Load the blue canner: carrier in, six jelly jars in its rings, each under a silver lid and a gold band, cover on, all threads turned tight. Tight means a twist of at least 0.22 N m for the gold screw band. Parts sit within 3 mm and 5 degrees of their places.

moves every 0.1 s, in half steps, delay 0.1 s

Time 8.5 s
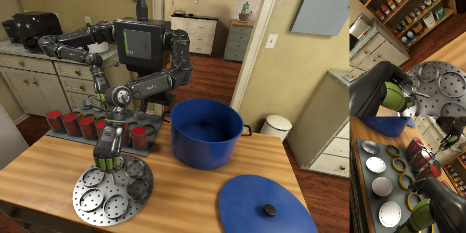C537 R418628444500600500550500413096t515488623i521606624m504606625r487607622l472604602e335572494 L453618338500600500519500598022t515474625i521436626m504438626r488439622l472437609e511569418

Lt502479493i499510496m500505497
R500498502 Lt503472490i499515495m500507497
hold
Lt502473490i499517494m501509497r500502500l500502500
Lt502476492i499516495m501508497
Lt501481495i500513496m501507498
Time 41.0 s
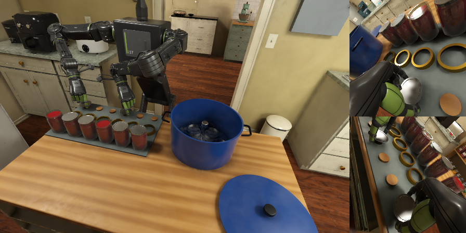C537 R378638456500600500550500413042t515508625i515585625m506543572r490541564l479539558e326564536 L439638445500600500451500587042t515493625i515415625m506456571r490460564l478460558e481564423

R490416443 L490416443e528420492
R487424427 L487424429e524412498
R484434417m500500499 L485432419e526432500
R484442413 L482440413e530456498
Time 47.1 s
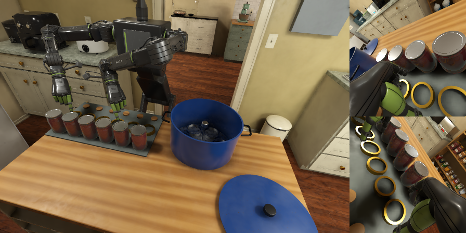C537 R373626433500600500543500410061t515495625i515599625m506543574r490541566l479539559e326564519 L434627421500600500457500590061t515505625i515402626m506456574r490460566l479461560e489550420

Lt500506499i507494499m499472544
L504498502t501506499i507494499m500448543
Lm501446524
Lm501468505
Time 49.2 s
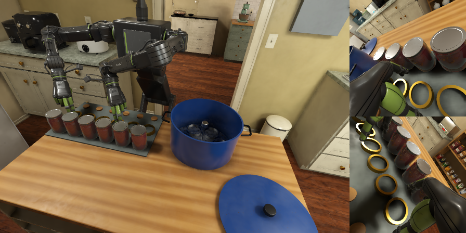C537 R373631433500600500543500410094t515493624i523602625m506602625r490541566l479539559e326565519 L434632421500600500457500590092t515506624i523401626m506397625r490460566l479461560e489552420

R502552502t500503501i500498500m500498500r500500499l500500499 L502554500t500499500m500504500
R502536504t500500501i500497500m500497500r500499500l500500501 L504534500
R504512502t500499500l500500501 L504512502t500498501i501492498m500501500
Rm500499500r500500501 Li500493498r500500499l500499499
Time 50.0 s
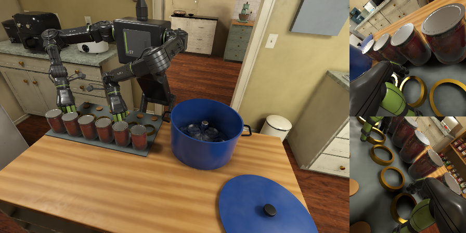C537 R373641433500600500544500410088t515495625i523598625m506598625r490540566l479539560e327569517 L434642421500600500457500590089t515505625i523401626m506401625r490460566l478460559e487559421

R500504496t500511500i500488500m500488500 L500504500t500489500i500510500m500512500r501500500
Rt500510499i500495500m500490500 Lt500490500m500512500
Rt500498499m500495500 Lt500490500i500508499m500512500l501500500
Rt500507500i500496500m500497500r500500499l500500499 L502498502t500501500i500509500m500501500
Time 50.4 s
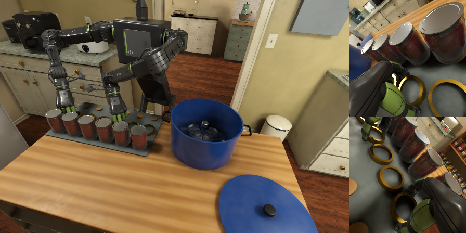C537 R373642432500600500544500410067t515505624i523587625m506586625r490540566l479539560e327569516 L434643421500600500457500590069t515495625i523410626m506412626r490460566l478461560e487560421

R502496502t500518500i500491500m500493499r500500497l500500497 L502496502t500496500i500499500m500502499
R502480502t501527498i499488499m500490498l501500497 L502480502t500485500i500501501m500507499r500500497l500500498
R502458502t501525498m500489498r500500497 L502458502t501474498i500505500m500511498l501500497
R502428502t501526497i499486499m500486498r500500497l501501497 L502430502i499509500m500512498r500500497
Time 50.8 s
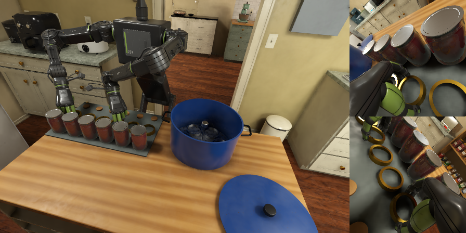C537 R372640432500600500543500410065t515506624i524585625m506586625r490540563l479539557e327569516 L434640421500600500457500590066t515493625i523411626m506413625r491460564l479461559e487559421

R502406500 L502408502i499511500m500514498r500500497l501500497e514440499
R502396498r500500497l500500498e497464508 L502398500t501477497m500515498e512434503
R501402490r500500497l500500498 L501402492r499500497l500500498e518442503
R495426460 L495426462r499500497l500500498e516458503
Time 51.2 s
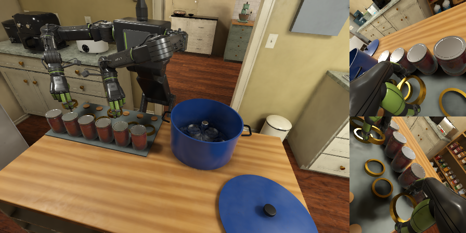C537 R372620432500600500543500410065t515506624i524585625m506585625r490540560l479540555e326563519 L434621421500600500457500590065t515492625i523412626m506413625r491460561l479461555e490548420

R489456427r500501497l500501498 L487454429
R484482407 L482480409r500499498l500499498
R482496405 L484494405
R487500427t502526498r500501499l500501499 L489500427
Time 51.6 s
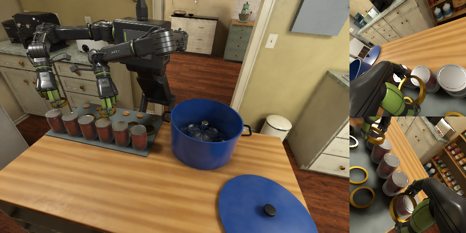C537 R369612416500600500544500410065t515506624i524585625m506585625r490541557l478541552e328560508 L430613405500600500457500590065t515492625i523412626m506413625r490460558l479460553e493542421

R493498452 L493498452r500499499l500499499
R497496480 L497498480
Rm500487498r499502499
Lr500499499l500499499
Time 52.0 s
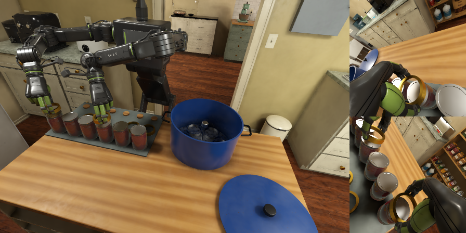C537 R367613407500600500543500410065t516506624i524585625m506585625r490542556l478542551e331561499 L428613396500600500457500590065t515492625i523412626m506413625r490459557l478459552e492544420

hold
hold
hold
R504498500
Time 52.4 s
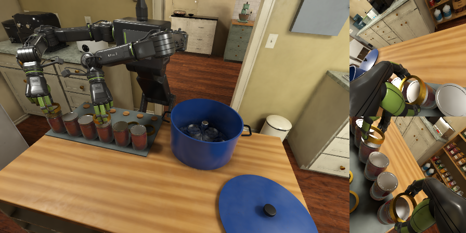C537 R367613407500600500543500410065t516506624i524585625m506585625r490543556l478542551e331561499 L428613396500600500457500590065t515492625i523412626m506413625r490458556l478458551e492544420

R502498500 L504500502
hold
R502498502
hold
Lt500476498r499499499
R504502506492500503500 L498502504498500494500e478496505
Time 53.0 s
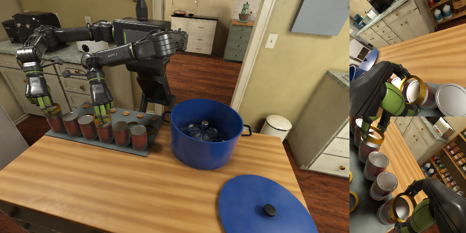C537 R367613406500600500543500410065t516506624i524585625m506585625r490543556l478542551e331562499 L428614396500600500457500590065t515492625i523412626m506413625r490458556l478458551e492544420

R509508511480500505500 L490508507493500480500
R509514515472500508500 L487512509488500473500
R507516516470500508500 L489516509488500471500
R506510506476500506500 L500512504491500479500e461528511
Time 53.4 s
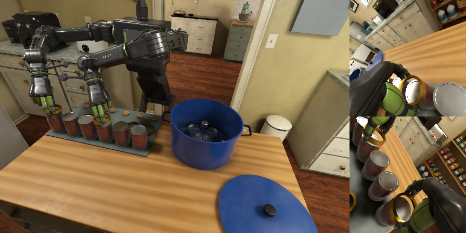C537 R368615407496599488544491410065t516506624i524585625m506585625r490543556l478542551e330563504 L427616397512599495458509590065t515492625i523412626m506413625r490457556l478458551e483545423

R504504494488500503500e500500502 L512504497495500490500e492522501
R501502488504500500500 L520504493502500506500e521518489
R501504488522500495500 L518508493507500522500e541508483
R501508492530500492500 L514510497512500527500e549506483
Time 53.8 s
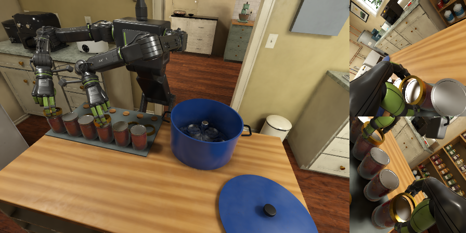C537 R368617407494598479544484412065t516505624i524585625m506585625r490543556l478542551e329563506 L428618396520598492459516590065t515492625i523413626m506414625r490457556l478458551e481549423

R502506496530500492500 L508508499512500529500
R502504500522500495500 L504506502507500522500
R502504502510500497500 L502504502503500510500
R502502504 L500502504
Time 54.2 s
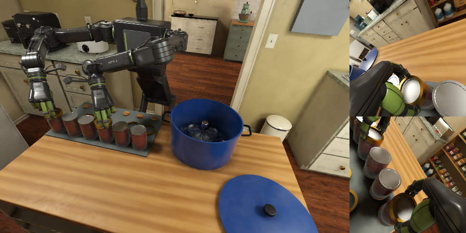C537 R368619406500600499543499410065t516505624i524584625m506585625r490543556l478542551e332563498 L429620396501600499457501590065t515493625i523413626m506414625r490457556l478458551e491550420

hold
R502500504
hold
hold
R502500502500498500500t501514500i499493500m500494499 L502498502500498500500t500488499i500505500m500507499
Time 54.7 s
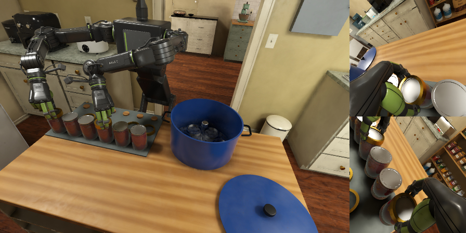C537 R368619406500600500543500410065t516505624i524585625m506585625r490543556l478542551e332563498 L429620396500600500457501590064t515492625i523413626m506414625r490457556l478458551e491550420

R502498502500496500500t501500500i500500501m500499500 L502498502500496500500t499500500i500501500m500501500
R502496504500496500500t500498500i500502500m500502500 L502496502t500502500i500498500m500498500
R502494504t500496500i500504500m500504500 L502492502502498502500t500504500i500496500m500496500
R504480502t499490500i500511500m500511500r500499502l500499501 L502480502t501510500i500489500m500488500r500501502l500501501
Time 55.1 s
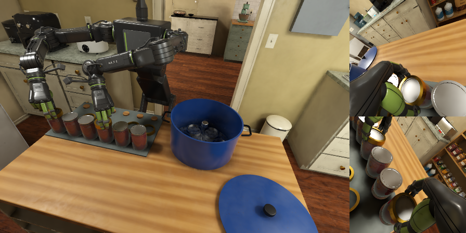C537 R368619406500600500545500411069t516503624i524587626m506587625r490543556l478542551e332563498 L428620396500600500455500589069t514495625i524411626m506412625r490457556l478458551e491550420

R506466502t499492500i500513500m500513500r501496503l500500503 L504468504500500500500i500490500m500488500r500502506l501503503
R515464511500502500500i500508500m500508500r500499505l500499504 L515466511i500496500m500493500r500501504l500501504
R526470522500504500500i499501500m500502500r500499503 L527472520500502500500i500501500m500499500r501502504l501501503
R549478541r500501505l501498504 L551482539500504500500i500501499m500501500r500501505l500499504
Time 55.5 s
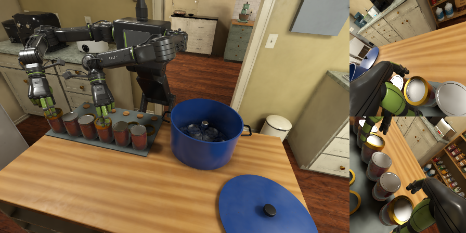C537 R369614408500600500544500410090t515495624i524600626m506599625r490541560l478541555e331561499 L430615397500600500455500589089t515504625i524401626m506400626r490459560l478460554e493548420

R568486558e493486518 L570488555m500501500e558482494
R579492567r500501503l501499503 L580494563r500499503
R579498567r500500502 L580500565r500500502l500500501
R570522559 L572522557
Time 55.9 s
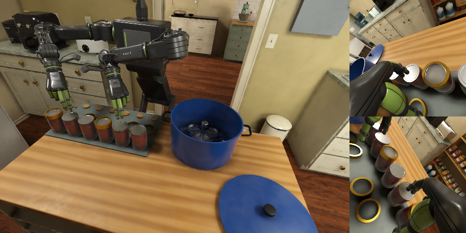C537 R383611420500600500544500410089t515495624i523598626m506599626r490541564l479539559e330559503 L444612409500600499457500590088t515504625i524402625m506401626r490460565l478460558e504544419

R557546548t500501500r500499501l500500501 L557546546
R534572528r500499501 L534574528l501501501e508538495
R513590511 L515592511
R502596504500502500500 L504596502
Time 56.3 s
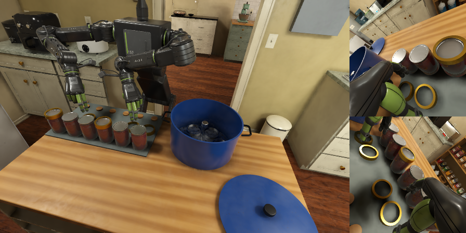C537 R393623428500600500544500410088t515496624i523598626m506599626r490540566l478539560e330563504 L454624417500600500457500590088t515504625i524402625m506401626r490460566l478460559e512549418

R502588502e509538489 L502588500
R502564502e507526491 L502564502l500500501
R502538502e506516494 L502538502
R502516504 L502516502
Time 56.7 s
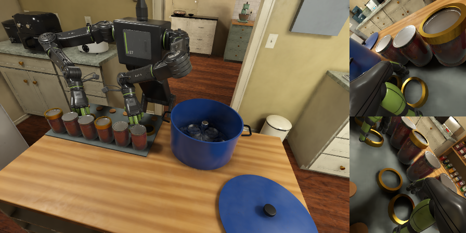C537 R393640428500600500543500410088t515496624i523598626m506599626r490540566l478539560e331571502 L454641417500600501456499590088t515504625i524402625m506401626r490460566l479461559e509560417

R502504502 L502504502498500500500
hold
hold
hold
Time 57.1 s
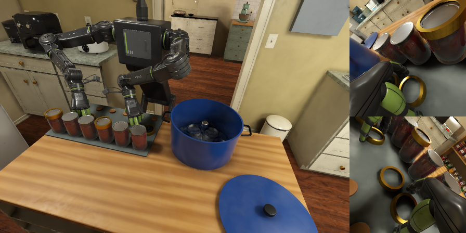C537 R393642428500600500543500410088t515496624i523598626m506599626r490540566l478539560e331572502 L454643417500600500457500590088t515504625i524402625m506401626r490460566l478461560e508562417

hold
R502496502 L502496500
hold
L502496502
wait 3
